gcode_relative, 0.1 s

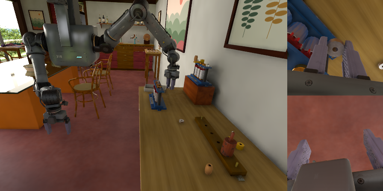R 461 42 784, 0 0 -100, 0 -100 0, 94. L 152 704 945, 0 0 -100, 77 64 0, 28. Base. Camera 1138 466 1303, -92 4 -40, 3 100 4

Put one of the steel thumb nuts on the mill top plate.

T2 G91 G1 X-13.4 Y-8.0 Z9.1 A0.2 B-0.2 C9.9 S16.5
